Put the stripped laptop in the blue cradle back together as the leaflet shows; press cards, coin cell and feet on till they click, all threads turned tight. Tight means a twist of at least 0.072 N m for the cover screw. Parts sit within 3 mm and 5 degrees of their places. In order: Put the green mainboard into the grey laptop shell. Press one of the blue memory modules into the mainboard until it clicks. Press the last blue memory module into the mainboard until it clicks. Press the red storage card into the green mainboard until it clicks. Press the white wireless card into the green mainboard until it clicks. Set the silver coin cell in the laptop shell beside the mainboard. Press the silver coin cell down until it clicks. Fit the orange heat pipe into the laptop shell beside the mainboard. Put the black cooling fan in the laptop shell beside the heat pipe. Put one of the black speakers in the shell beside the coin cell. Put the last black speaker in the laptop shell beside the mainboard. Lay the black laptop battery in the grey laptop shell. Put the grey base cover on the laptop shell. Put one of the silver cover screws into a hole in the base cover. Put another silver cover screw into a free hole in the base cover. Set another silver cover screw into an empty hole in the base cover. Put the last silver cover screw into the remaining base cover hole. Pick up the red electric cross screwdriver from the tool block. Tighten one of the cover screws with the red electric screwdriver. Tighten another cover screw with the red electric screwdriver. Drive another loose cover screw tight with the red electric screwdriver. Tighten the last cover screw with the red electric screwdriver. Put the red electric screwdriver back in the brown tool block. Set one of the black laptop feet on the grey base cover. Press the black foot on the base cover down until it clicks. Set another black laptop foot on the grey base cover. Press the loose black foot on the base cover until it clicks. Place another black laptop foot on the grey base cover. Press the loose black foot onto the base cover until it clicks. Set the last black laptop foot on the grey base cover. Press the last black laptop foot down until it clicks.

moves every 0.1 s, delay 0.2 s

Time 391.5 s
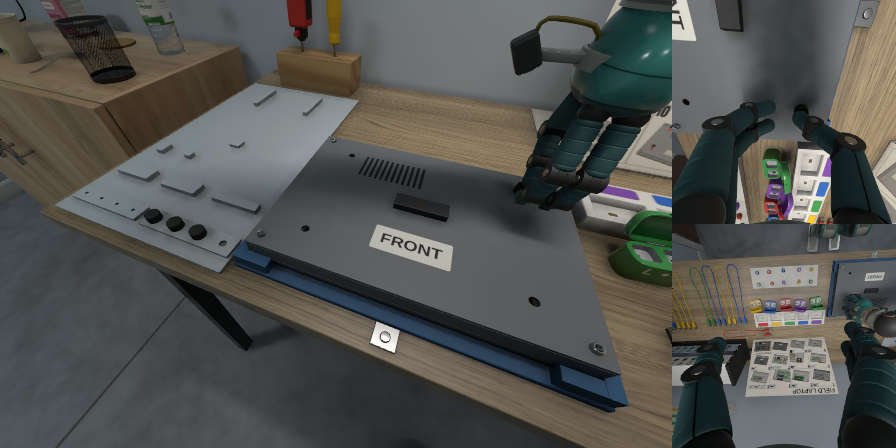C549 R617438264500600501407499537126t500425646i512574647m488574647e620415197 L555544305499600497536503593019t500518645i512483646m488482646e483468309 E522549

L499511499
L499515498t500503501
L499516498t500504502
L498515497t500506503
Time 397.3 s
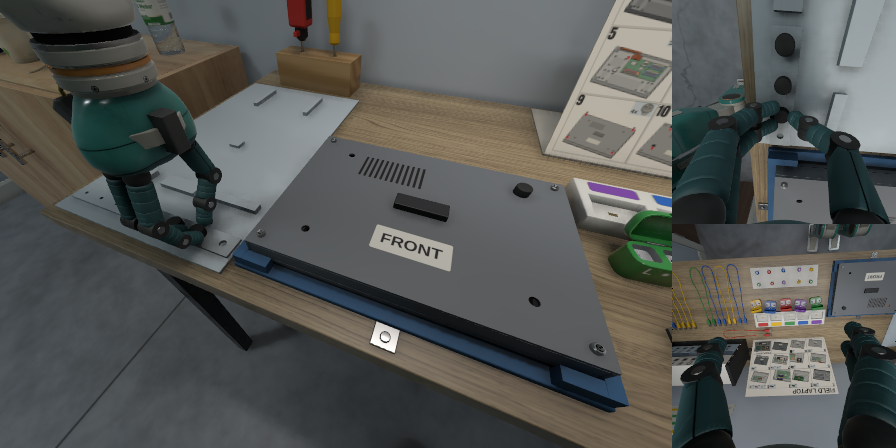C549 R617438264500600501407499537126t500425646i512574647m488574647e619415197 L458554300498600497536504593009t500513645i512487646m488486646e395458309 E522549

hold
L500494500
L501486499
L507474498
L516467497
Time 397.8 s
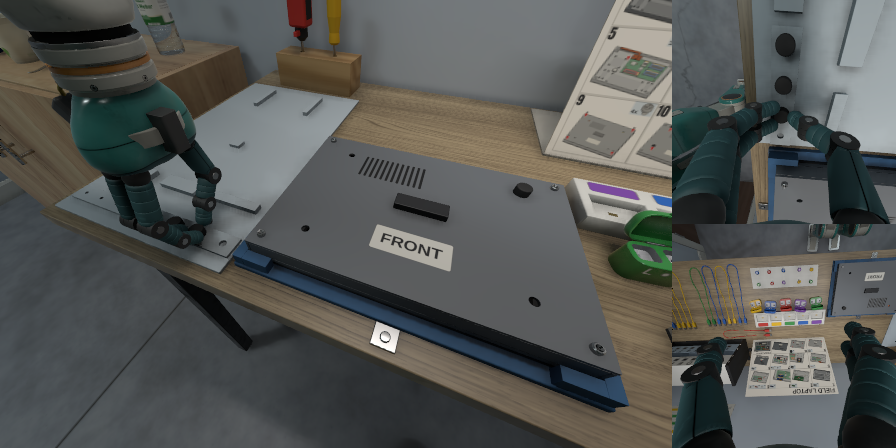C549 R617438264500600501407499537126t500425646i512574647m488574647e620415197 L458553300498600497536504593009t500513645i512487646m488486646e395458308 E522549

L534471495
L552480493e550502526
L561490492e564507528
L564497491e568511523
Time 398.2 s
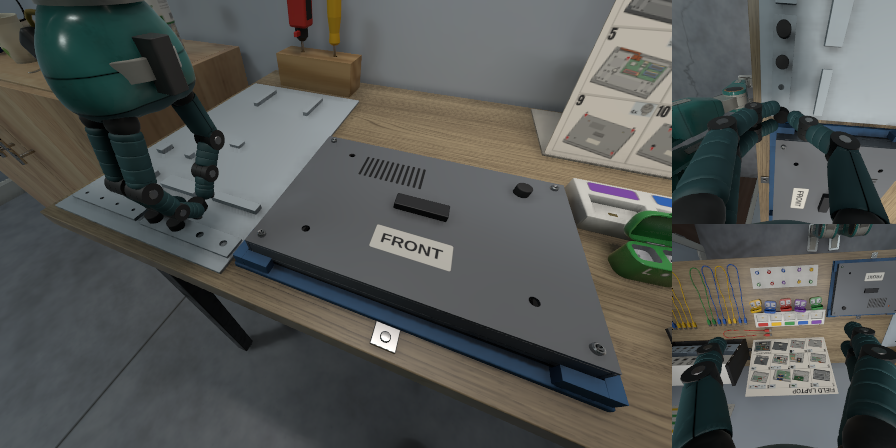C549 R617437264500600501407499537126t500425646i512574647m488574647e620415197 L469540298498600497536504593009t500513645i512487646m488486646e406454315 E522549

L563501488e569514516
L563500486e568512509
L562500482501501499500e567510503
L561500479e565509496
